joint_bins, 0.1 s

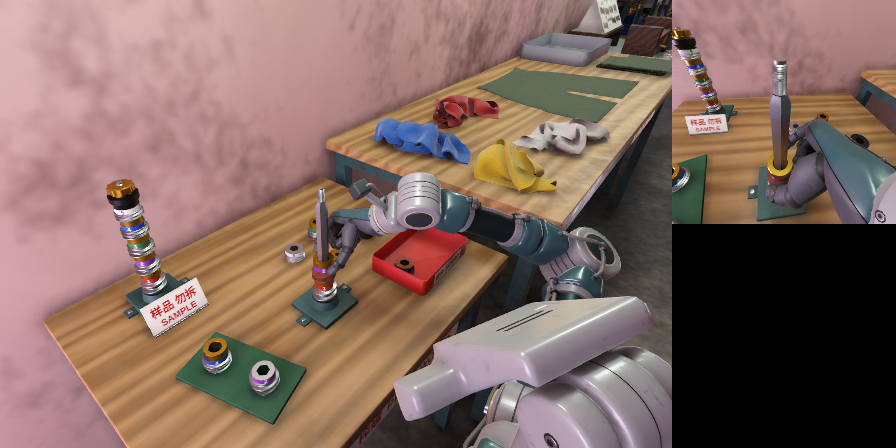R joints -12 94 42 124 85 -70 81, 475 -281 127, 29 49 -82, 86 -51 0, 37, tips 15 11 124, 15 82 125, 7 44 74, -10 40 66, -21 39 60. Torso joints 340. Camera 96 197 619, 49 -66 -56, -81 -59 -1

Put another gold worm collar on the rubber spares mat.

128 128 128 128 128 128 128 89 128 132 128 128 124 128 128 128 128 128 128 128 128 128 128 128
